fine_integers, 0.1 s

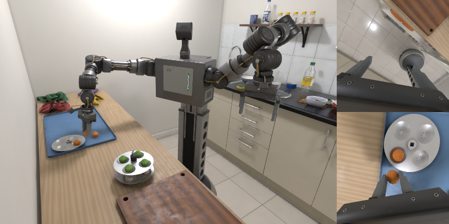R 606 -313 77, 20 -1 -98, -6 -100 0, 32. L 387 528 320, 0 0 -100, 0 -100 0, 110. Base. Camera 1187 655 643, -76 -52 -39, -57 82 0
60569,-31337,7660,31167,-949,3182,3214,38680,52762,32013,31411,2,13,11000,0,0,0

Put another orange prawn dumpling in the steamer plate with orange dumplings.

65385,-33767,7332,31154,-949,3203,2930,38787,52725,31994,31413,1,-3,11000,1,0,0
